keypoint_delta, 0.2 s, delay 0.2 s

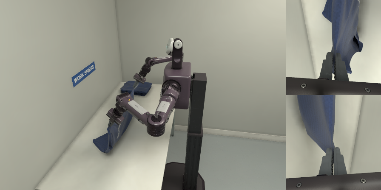R -114 813 1727, -57 82 2, -82 -57 0, 2. L -257 813 1117, -49 84 24, 75 54 -38, 4. Base. Camera 1909, -2 47 88, 100 4 0

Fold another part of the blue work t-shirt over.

R529530494521510494526519493 L529530495521510493526518491
